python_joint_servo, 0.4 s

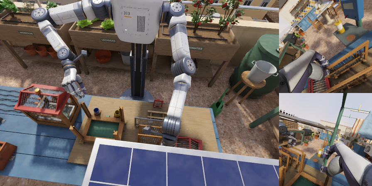R joints 68 71 -85 119 8 -20 97, 573 -198 345, 40 51 -76, 86 9 51, 29, tips 15 24 125, 24 69 126, 6 69 125, -10 40 66, -21 39 59. L joints 65 15 -54 33 42 -49 18, 796 238 179, 0 0 -100, -100 -4 0, 2, tips 15 -37 124, 24 -54 125, 6 -54 125, -10 -40 64, -21 -40 57. Torso joints 865. Base. Camera 939 132 923, -59 -6 -81, -14 99 3
right.servo_j([1.186, 1.248, -1.489, 2.075, 0.140, -0.348, 1.700])
right.gripper.move(0.029)
right.move_thumb(0.015, 0.024, 0.125)
right.move_index(0.024, 0.069, 0.126)
right.move_middle(0.006, 0.069, 0.125)
right.move_ring(-0.010, 0.040, 0.066)
right.move_little(-0.021, 0.039, 0.059)
left.servo_j([1.142, 0.263, -0.945, 0.568, 0.741, -0.849, 0.321])
left.gripper.move(0.002)
left.move_thumb(0.015, -0.037, 0.124)
left.move_index(0.024, -0.054, 0.125)
left.move_middle(0.006, -0.054, 0.125)
left.move_ring(-0.010, -0.040, 0.064)
left.move_little(-0.021, -0.040, 0.057)
torso.move(0.865)
base.move(0.000, 0.000, 0.000)

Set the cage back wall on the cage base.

right.servo_j([1.231, 1.233, -1.524, 2.095, 0.164, -0.376, 1.624])
right.move_middle(0.007, 0.069, 0.125)
left.servo_j([1.147, 0.276, -0.943, 0.599, 0.739, -0.873, 0.330])
left.gripper.move(0.000)
left.move_thumb(0.017, -0.051, 0.119)
left.move_index(0.022, -0.048, 0.123)
left.move_middle(0.005, -0.048, 0.122)
left.move_ring(-0.010, -0.040, 0.060)
left.move_little(-0.020, -0.040, 0.055)
